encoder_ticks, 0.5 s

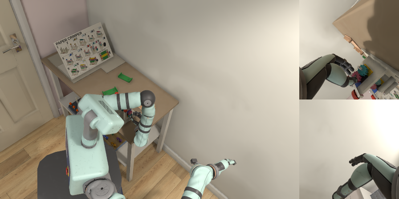R joints 107 81 -84 105 -140 50 -130, 648 -240 313, 47 7 -88, 87 13 48, 81, tips 13 -10 103, 18 89 104, 3 90 105. L joints 116 18 -143 114 147 -134 152, 348 296 84, -50 87 -5, -87 -50 1, 16, tips 13 -25 105, 20 -54 106, 5 -54 105. Torso joints 196. Base. Camera 93 -555 1363, 24 58 -78, 96 -28 9
3264,2967,1097,3240,459,2621,565,81,13,-10,103,18,89,104,3,90,105,3367,2258,426,3350,3722,521,3778,16,13,-25,105,20,-54,106,5,-54,105,196,0,0,2048

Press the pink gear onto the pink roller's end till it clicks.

3264,2967,1097,3241,459,2621,566,81,13,-10,103,18,89,104,3,90,105,3367,2264,421,3360,3714,526,3782,11,13,-27,105,20,-52,105,5,-51,106,196,0,0,2048
